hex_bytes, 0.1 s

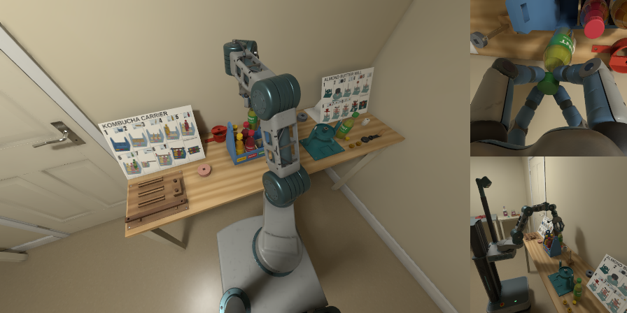R 91 457 693, 22 93 29, -87 5 49, 22, tips 0 -21 155, 22 0 156, 0 21 156, -22 0 156. Base. Camera 733, 0 80 60, 100 0 0

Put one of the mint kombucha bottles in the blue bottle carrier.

85477B7F7821803848F41800800800800800800800800800800800800800800800
